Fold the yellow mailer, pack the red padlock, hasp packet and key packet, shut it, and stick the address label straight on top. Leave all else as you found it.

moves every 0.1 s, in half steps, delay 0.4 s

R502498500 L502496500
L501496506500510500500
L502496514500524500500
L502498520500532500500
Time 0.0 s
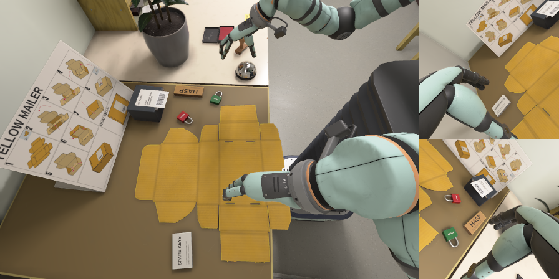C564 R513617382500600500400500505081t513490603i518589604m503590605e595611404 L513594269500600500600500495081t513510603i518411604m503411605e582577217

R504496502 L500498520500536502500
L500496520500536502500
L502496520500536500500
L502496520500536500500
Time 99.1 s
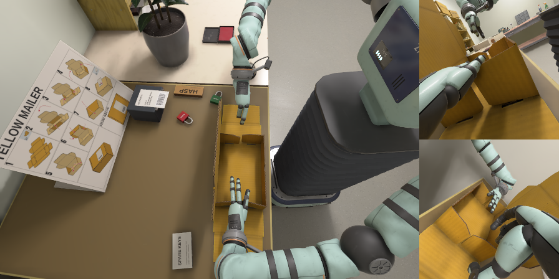C564 R514641341497599484488483402041t513503597i513576598m505536563e542594438 L512667274528586543520539410025t547413563i522379581m504370585e571626245

hold
R499510516t500505495i500495494 Lt500501501
R502532549 Lm498500499
R505548573t500505495i500496495
R506552579t500504497i500497498 Lt501501501m498501500
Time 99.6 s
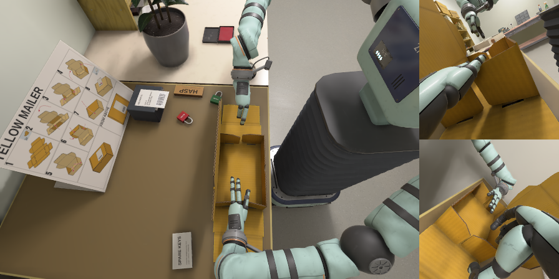C564 R515641341497599484488483402041t513503597i513576598m505536563e542594438 L512667274528586543520539410025t548413563i522379581m504372587e571626245

R504556568t500505499i500496500m500500499 Lt500501501m498500499
R502562549t500501499i500499499 Lm498499498
R500566529t500505499i501495498 Lt501501501m498499497
R499566506t500499499i500501499 Lm498499497
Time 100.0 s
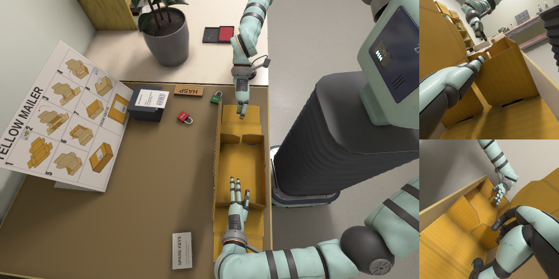C564 R515647350497599484488483402033t513508592i513570593m505536563e547597445 L512667274528586543520539410024t546413562i522379581m503371586e571626245

R497550487498500500500t500499500m500500501 Lt503501501m499499496
R495520473492500500500
R497486465485500501500 Lm499498495
R497454467481500502500 Lt503502501m499498495
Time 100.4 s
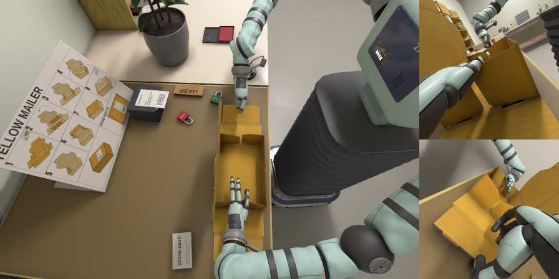C564 R516661362497599483488483402027t513512591i513567591m505536562e554605452 L512667274528586543521539410024t545412562i522379581m503372587e571626245

R496434469481500502500e496488501 Lm499500500
R497430467483500503500e490480498 Lm499502502
R498432461489500502500t499500500 Lm499502503
R497436454494500501500 Lm499502503
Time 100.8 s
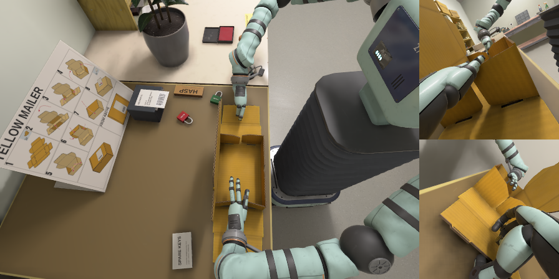C564 R516666357497597477488477403029t513511591i513568591m505536563e554611449 L512667274528586543521539410025t546412562i522379581m503370583e571626245

R496440448 Lm499502503
R495444446 Lt501501502m499502503
R494450442 Lm499501503
R495456436
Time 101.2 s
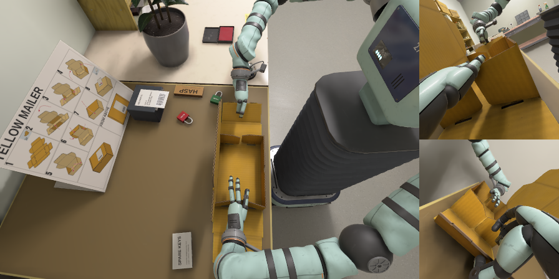C564 R515652350496594466489466407030t513510591i513568591m505536563e552607449 L512667274529585543521538410025t547413562i522379581m504370581e570625246

R498472469504500499500 Lm498502503
R504496538513500499500
R508512588519500498500 Lm498501501
R510516602521500498500t500501499 Lm498500501
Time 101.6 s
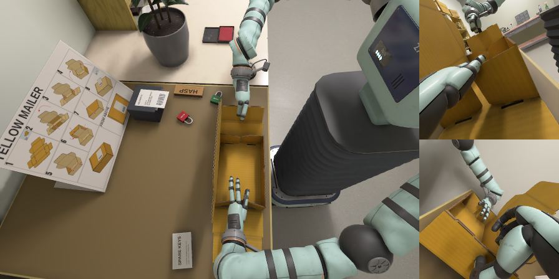C564 R514640339496594465489465407030t513510591i513568591m505536563e545601442 L512667274529585543521538410025t547413562i522379581m504371583e571625245

R509518604521500496500
R509518602521500496500 Lm498501502
R510518600521500496500t500499500 Lm499503504
R510518600523500497500
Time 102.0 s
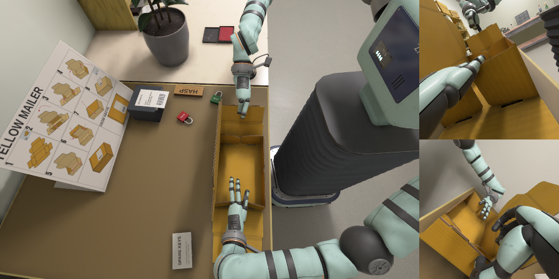C564 R515638344497596473488472405030t512510591i513568591m505536563e546595444 L512667274529585543521539410025t546412562i522379581m504371585e571625245

R507514577519498498500e530474535 Lm499503504
R503506535509498498500
Lm498503503
Lm498505504
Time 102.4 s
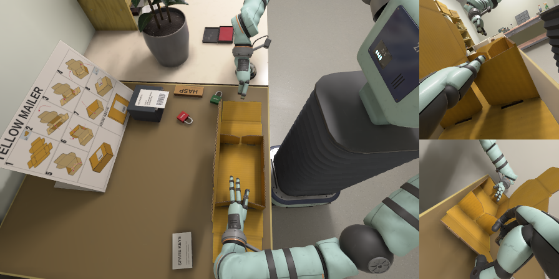C564 R517642367498599487488487402029t513511590i513568591m505536563e554591457 L512667274529585543521539410025t547413563i522379581m504370584e571626245

Lm498504503
Lm498500499
Ri500500501 Lm499499499
Rt501499503i499502505
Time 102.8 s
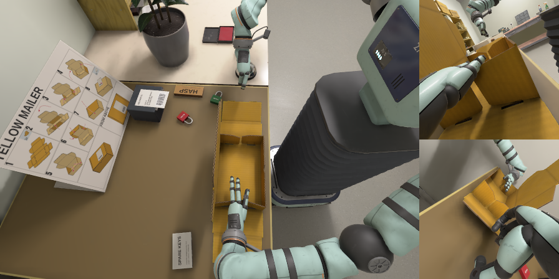C564 R518644378499600495488495401029t513510591i513568591m505536563e558587462 L512667274529585543521539410025t547413563i522379581m504372587e571626245

R500498498t503493510i499509511 Lm499500500
Rt500487513i500516512
Rt499482509i501514507
Rt499487503i501509501
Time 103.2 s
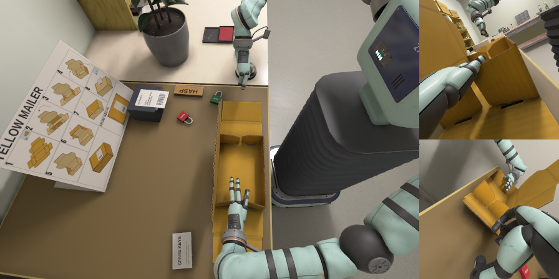C564 R518644377499600495488495401030t513510591i513568591m505536563e558587462 L512667274529585543521539410024t547413563i522379581m503373587e571626245

Rt499492499
R498498498
Ri500501500 Lt501501500
hold
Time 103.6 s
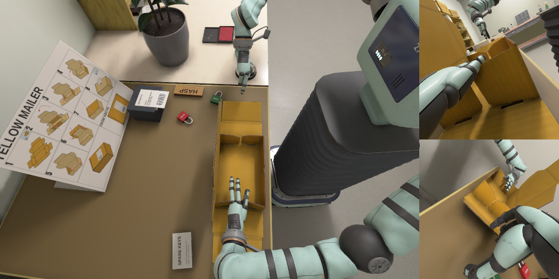C564 R518644378499600495488495401051t514497604i512585604m505536563e558587462 L512667274529585543521539410024t547413563i522379581m504372586e571626245

hold
Lt501501501
Lt502502502
Lm498500501
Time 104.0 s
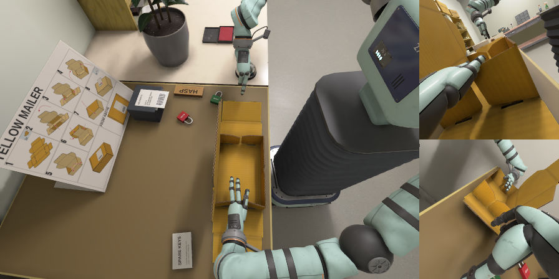C564 R518644378499600495488495401061t513490603i513589604m505536563e558587462 L512667274529585543521539410024t546413562i522379581m504372586e571626245

hold
Lt503502501m499500501
Lm499500500
Lt504502501
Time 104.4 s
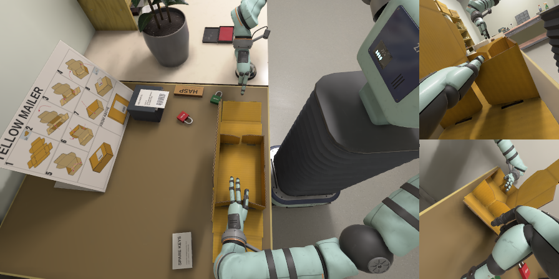C564 R518644378499600495488495401061t512489603i513589604m505536563e558587462 L512667274529585543521538410024t545412562i522379581m504372586e571626245

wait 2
Lt502501502m498501501
hold
Lm498501502
Lt502502501
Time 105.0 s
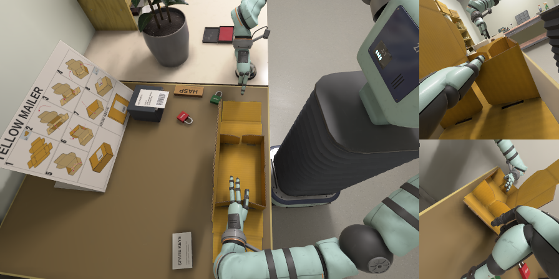C564 R518644378499600495488495401061t512489603i513589604m505536563e558587462 L512667274529585543521538410025t547413562i522379581m504370585e570625245

hold
Lm498501501
Lt502502502m498502502
Lt501501502
Lm499500500
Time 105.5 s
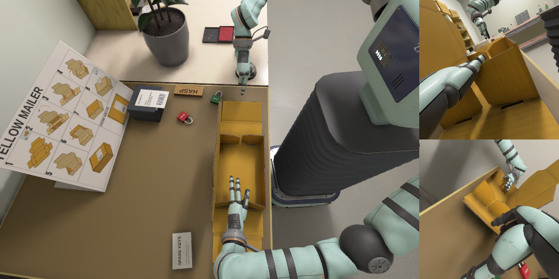C564 R518644378499600495488495401061t512489603i513589604m505536563e558587462 L512667274529585543521539410025t547413562i522379581m504370585e571626245

Lt501502502m499499499
Lt502502501
Lm499499499
Lt502501501m499500499
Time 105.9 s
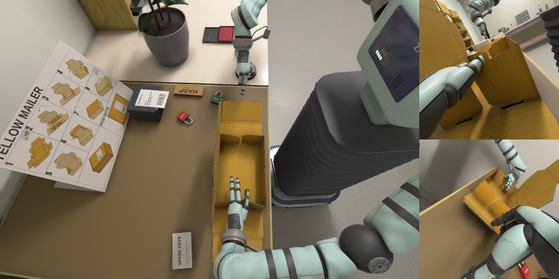C564 R518644378499600495488495401061t512489603i513589604m505536563e558587462 L512667274529585543521538410024t547413562i522379581m503373588e571625245

Lm499500499
Lt502502501
hold
Lt501502501
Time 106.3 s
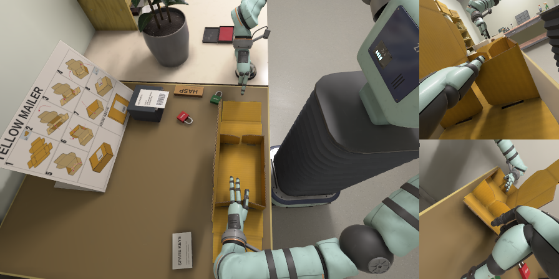C564 R518644378499600495488495401061t512489603i513589604m505536563e558587462 L512667274529585543521539410025t546413563i522379581m503371586e571625245

Lt506503501m499499497
Lt504502501m499499497
Lt506503501m499499496
Lt500501501
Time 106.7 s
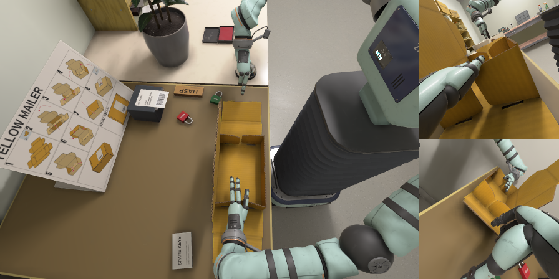C564 R518644378499600495488495401061t512489603i513589604m505536563e558587462 L512667274529585543521539410024t545413562i522379581m503372587e571625245

Lt503502501m499498495
Lt502502502m499498495
Lt498500502m499500499
Lt500501502m499502502
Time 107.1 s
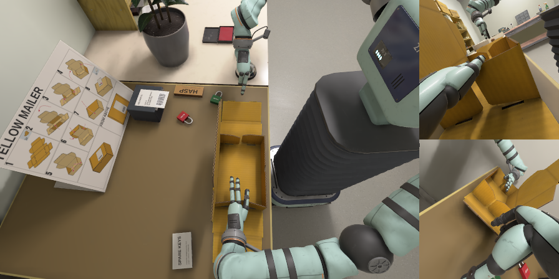C564 R518644378499600495488495401061t512489603i513589604m505536563e558587462 L512667274529585543521538410025t547413562i522379581m504371586e570625245

Lm499502503
Lt499501502m499502503
Lm499501503
Lt500501502m499501503
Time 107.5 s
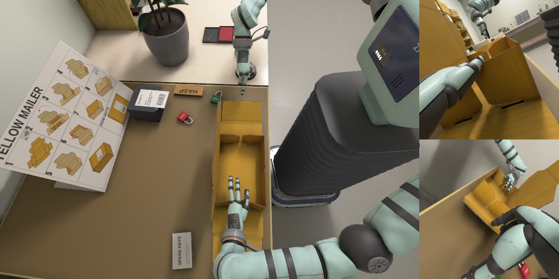C564 R518644378499600495488495401061t512489603i513589604m505536563e558587462 L512667274529585543521538410026t545413562i522379581m504369580e570625245

Lt500501502m499501503
Lt501501501m499502503
Lt500501501m499502503
Lm499501501
Lt501501501m499501501
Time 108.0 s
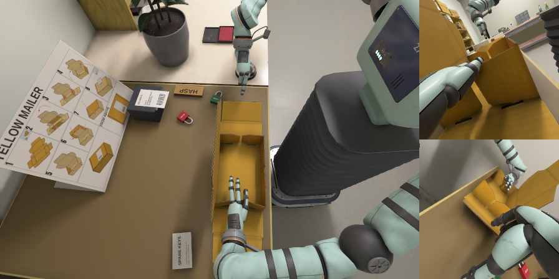C564 R518644378499600495488495401061t512489603i513589604m505536563e558587462 L512667274529585543521538410025t542412562i522379581m504370583e570625245

Lm499501502
Lt502501501m499500501
Lm498501502
Lt502501501m498503503
Lt501501501m498503503
hold
Lt499500501m498501502
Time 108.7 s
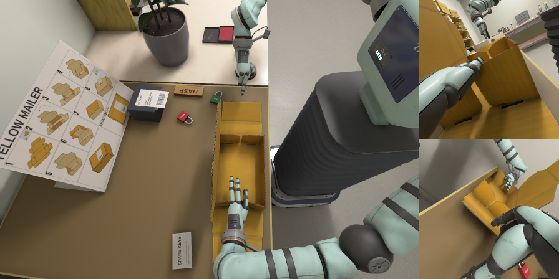C564 R518644378499600495488495401061t512489603i513589604m505536563e558587462 L512667274529585543521539410025t542412562i522379581m504370584e570625245

Lt501501501m498502502
Lt502501501m498502502
Lt501501501m499501501
hold
Lt501501501m499500500
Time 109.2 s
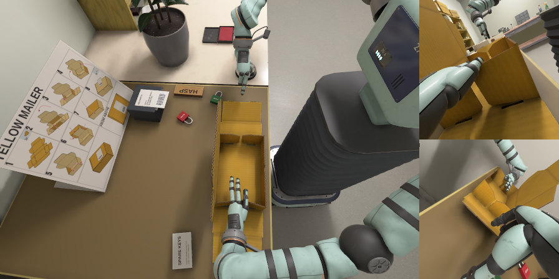C564 R518644378499600495488495401061t512489603i513589604m505536563e558587462 L512667274529585543521539410024t542412562i522379581m504371586e571626245

hold
hold
Lt502501501
Lt501501501
Lt502501501
Lt501501501
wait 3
R500504498t500502501
R499532504498500500500t500512502i500495502
R499560506496500501500t500517501i500489501
R497564485491502502500i500489501
R496552458485502503500t500510500i500489500
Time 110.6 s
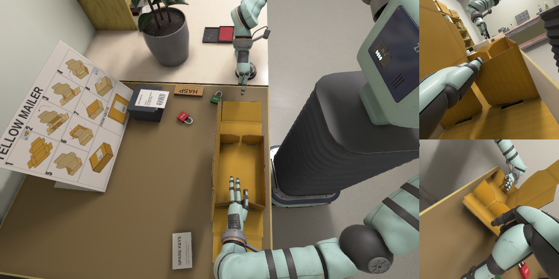C564 R518644378499600495488495401061t512489603i513589604m505536563e558587462 L512667274529585543521539410024t542412562i522379581m504371586e571626245

R494528440477500503500t500507500i500489500 Lt502501501
R494508431471500504500t500508500i500488500 Lt501501501
R494500429469500504500t500505500i500496500 Lt502501501
R493500433469500504500t500503500i500496500 Lt501501501
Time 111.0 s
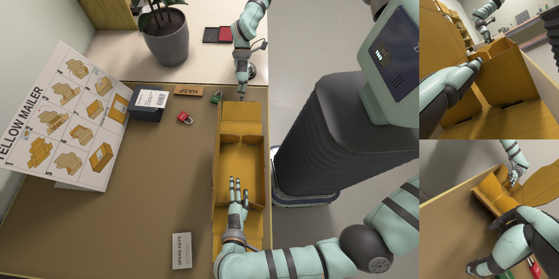C564 R518656376499599490488490401039t513505604i513577605m505536563e559595461 L512667274529585543521538410024t542412562i522379581m504371586e571626245

R496498450466500505500t500502500 Lm499500501
R498492469466500505500t501506499i501491499m500500499 Lt500500501
R497474467477500503500t501517497i502481496m500500497 Lt501501501
R495456456489500502500t500500501i500501500m500501500e481492484 Lm499502502
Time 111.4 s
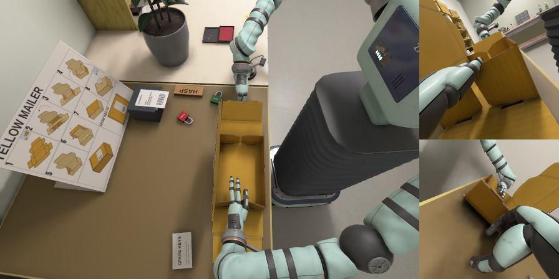C564 R517659361497595468488468406026t512513604i513566605m505536563e558607456 L512667274529585543521538410024t542412562i522379581m504371586e571626245

R494448450t500495501i499509501m500500501e465468482 Lt500501501m499503503
R496448448i498514502e461464480 Lt501501501
R495456444i499510501e461468471 Lm498500500
R494466440i499507500e461472463 Lt502501502
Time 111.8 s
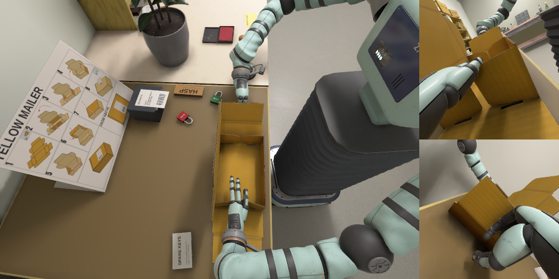C564 R516656354494587451490450414014t513520604i514556604m505536562e561619452 L512667274529586543521538410024t542412562i522379581m504370585e571626245

R493476433e462478455
R494488431e465486450 Lt501501501
R495504438i500502500e474498450 Lt499501501m499500500
R495520446502502500500 Lt499500501
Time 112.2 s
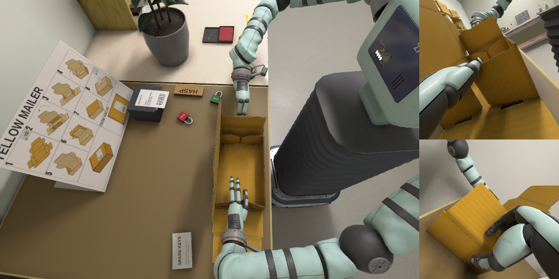C564 R515645341494586450490449414023t513515605i512565606m505536563e553612447 L512667274529585543521538410023t541412562i522379581m504371586e571626245

R497536465509502498500 Lt500500501
R497542483519500498500i500501500 Lt501501501m499501501
R498532489529500498500 Lt500500501
R498518491536500495500i501499500 Lm499502502
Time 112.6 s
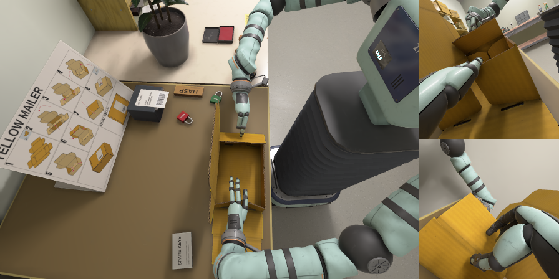C564 R513644328494586450490449414024t513515605i512566605m505536563e546609437 L512667274529585543521539410024t541412562i522379581m503370585e571626245

R498512491538500496500i501498501 Lt499500500
R498510491536500495500 Lt499500500
R497506493523500497500i500501501 Lm500501501
Lt500501501
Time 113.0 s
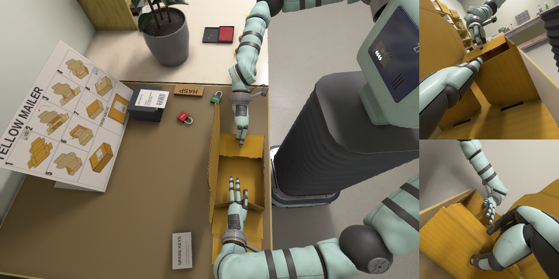C564 R513651324495593464489464408024t513515605i512566605m505536563e541605429 L512667274529585543521539410024t542412563i522379581m503371585e571626245

hold
Ri499504500
Lt500501501m500501502
Ri499504500 Lt501501501
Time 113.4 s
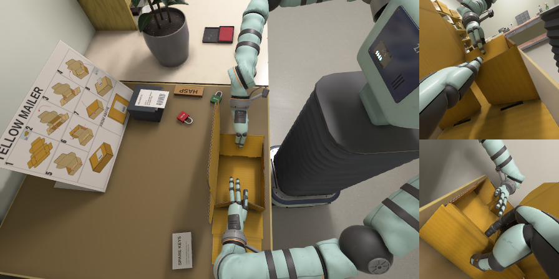C564 R513653324498599483488483402022t513515605i513562605m505536563e537595421 L512667274529585543521539410023t542411562i522379581m503371586e571626245

R501502496t500505500i500501500 L504510499t500501501m499501501
R499502494502502500500 L504504499t502501501m499500500
R499502494504502499500t500505500 L504500499t501501501m499500500
Rt500505499i500497500e497492493 Lt502501501m499501501
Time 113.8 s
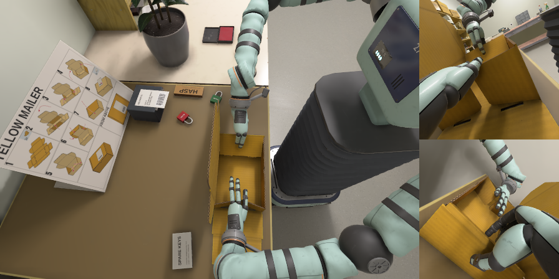C564 R513653324498599483488483402022t513515605i513563605m505536563e537595421 L512667274529585543521539410024t541412562i522379581m504371586e570626245

R504500503500500500500t500507498i500494499m500500499 Lm499501501
R505500507i500494499m500500498 Lt502501500
R505500507498500500500t500506499m500500498 Lt501500500
R505500507i501495499m500500498 Lt502501500
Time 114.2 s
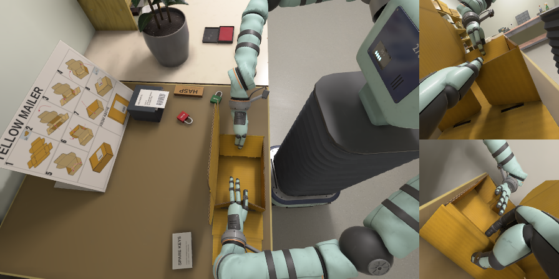C564 R512653323498599485487485402019t513518605i513562605m505536563e536594419 L512667274530585543521538410025t542412563i522379581m504371585e571626245

R503500507498500500500t501507499i501494499 Lt497499500m500501500
R503500507t502508499i501493499m500500498 Lt501500500
R503500507498500502500i501492499 Lt498499500
R503500507494500501500t501509498i501490498 Lt501500500m501501501
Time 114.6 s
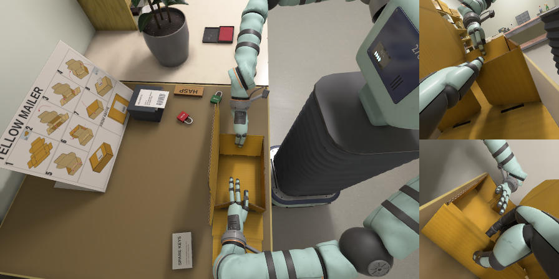C564 R513654324498599484487484402015t512521604i513559604m506536561e536593420 L512667274530585543522538410025t544413563i522379581m503371586e571626245

R503500507492500500500t501510498i501489498 Lt499500500
R502500509491500502500t501511497i501488497m500500499 Lm500500501
R501500506492500500500t501512497 Lm500500501
R501500504t501512497i502487497 L504502503
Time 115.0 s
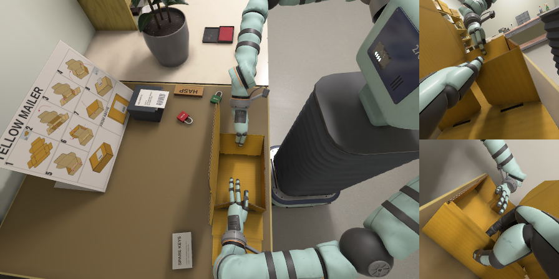C564 R513654325497598483487483402013t513522604i513558605m506537559e537594422 L512667274530585543522538410024t543412562i522379581m503372586e571626245

Lt502501501m499500500
Lt501501501m499499499
Lt502501501
Rt501510497i501490497 Lt501500500
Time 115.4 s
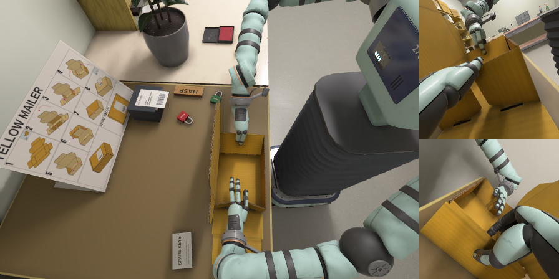C564 R513654325497597477488477403012t513523604i513557605m506538558e538596424 L512667274530585543522538410024t542412562i522379581m504372586e571626245

R500502500506500499500t500504499i500496499 Lt502501500
R501502496515500499500t500499500i500501500m500500501 Lt500501500
R499502494517502497500t500499500i500501500m500500501 Lt500500501
R500502492519500498500t500498500i500501500 Lt497499500
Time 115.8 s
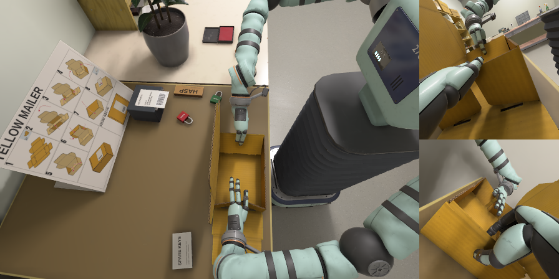C564 R513654325497597477487477403012t513523604i513557605m506538558e538597425 L512667274530585543522538410025t543412562i522379581m504371585e571626245

R500502490521500498500i500501500 Lt502501501
R500502490519500498500 Lt499500500m500501501
R499502494513500499500i500502500
Rt500502500 Lt500500501
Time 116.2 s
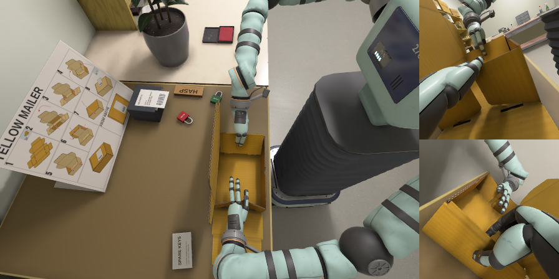C564 R513654325498599486487486402014t513521604i513558605m506538558e536593421 L512667274530585543522538410025t544412562i522379581m504371585e571626245

hold
Ri500503501
Rt500505499i500500501m500499504 Lt498500500
Rt501518495i501486496m500499502
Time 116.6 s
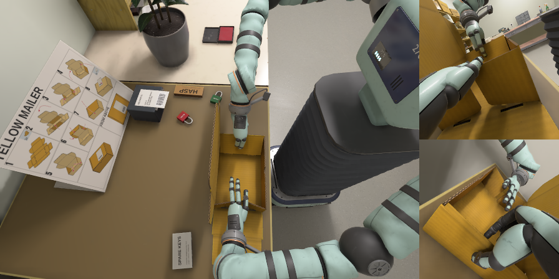C564 R513654323499600499487499401017t513518604i513558605m506538558e535589414 L512667274530585543522538410024t543412562i522379581m504371586e571626245

R502502500t503530489i504473489m500499499
Rt504534486i505471486
Rt504531486i505475487m500500497 Lt501500500
R504496503t504532485 Lt502501500
R503496505 Lt501500500
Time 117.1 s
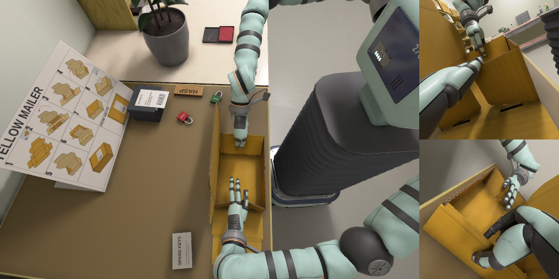C564 R513654324499600499487499401013t513521604i513556605m506537561e535589414 L512667274530585543522538410024t543412562i522379581m504371586e571626245

R503498507m500500497
R502498509 Lt501500501
R502496511490500500500 Lt500500501
R502496511481500502500m500500498 Lt498500500
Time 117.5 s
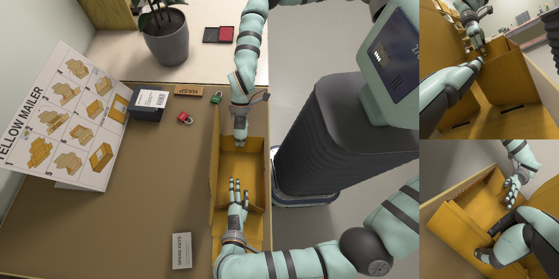C564 R513655324500600500487499401006t513525603i514549603m506538559e535589414 L512667274530585543522538410024t544412562i522379581m504371586e571626245

R502496509477500503500
R501496506475502503500
R501496506475502503500
R501496506475500503500m500499499 Lt503501501m499500500
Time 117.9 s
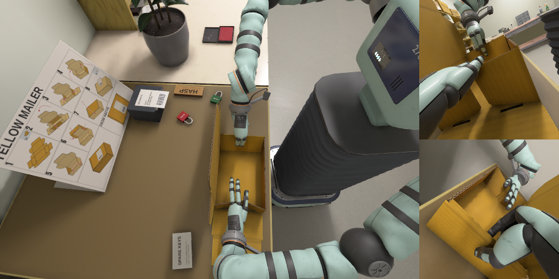C564 R513655325500600497487497401006t513526603i514550603m505539557e535590416 L512667274530585543521538410024t544412562i522379581m504371586e571626245

R503496507475500503500 Lt502501501
R503496507475500503500m500499500 Lt502501501
R502496502490500500500i505475486m500498500
R502498498504500499500t503530486 Lt501500500
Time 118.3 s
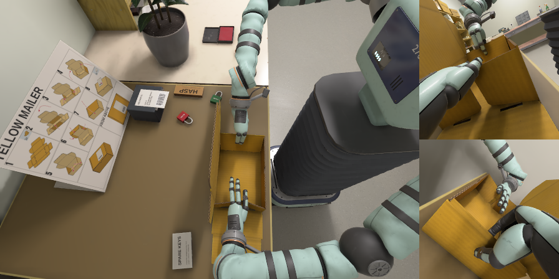C564 R513654325497598482487482403008t513525603i514550603m505542557e537595423 L512667274530585543521538410023t541412562i522379581m504371586e571626245

R502498498506502499500i505474485
Rm500498500
Rt503529486 Lt499500501
hold
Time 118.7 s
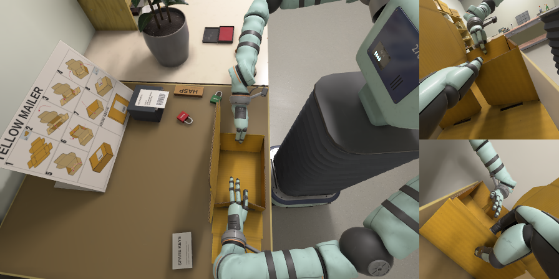C564 R513654326496596471488471405008t514527603i514551604m505542556e539601427 L512667274530585543521538410024t542412562i522379581m503371585e571626245

hold
Lm500500501
R502496500
R504494501e500498500
Re500496502 Lm500500501
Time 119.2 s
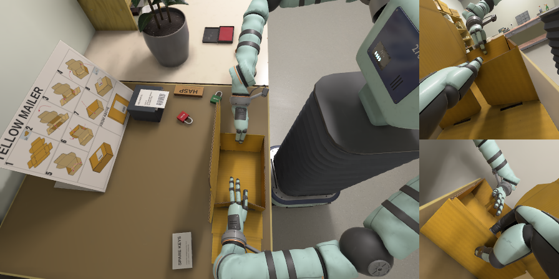C564 R513654326496597475487474404007t513527603i514551604m505542555e539599426 L512667274530585543521538410023t542411562i522379581m503371585e571626245

hold
hold
Lm499500500
R504496501500500500500t502518493i503483492m500499500 Lm499499499
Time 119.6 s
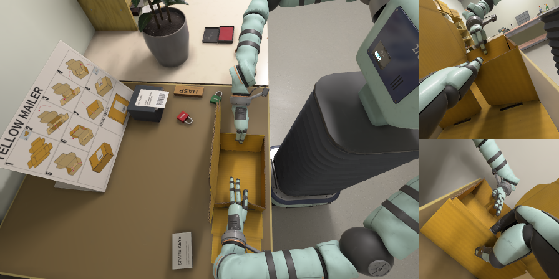C564 R513654326496597474487474404007t513527603i514551604m505541555e538598426 L512667274530585543521538410024t542411563i522379581m504371585e571626245

R502496498511500498500t500503499i500497499m500500501 Lm499500500
R501498494517500497500t500499500i500501500 Lm500499499
R502498492521500496500t500499500i500501500m500500501 Lt500501500
R502498492523500497500t500500499
R499500494523500497500t500501499 Lt500500499m500500499
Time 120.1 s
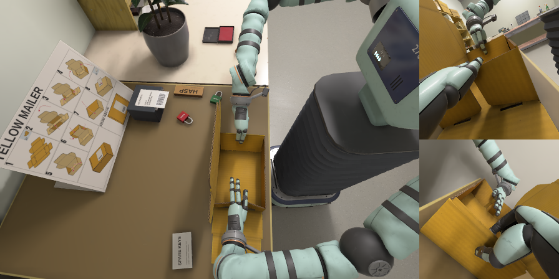C564 R513654326496597475487475404007t513527603i514551604m505541555e538597426 L512667274530585543521538410024t542411563i522379581m504371586e571626245

R501500494519500498500t500501500i500499500 Lt503501500
Ri499501500m500495507
Rt500509499i500496499m500495505 Lt503502501m499500499
Rt501516496i501490497m500497501 Lt502501501m499499497
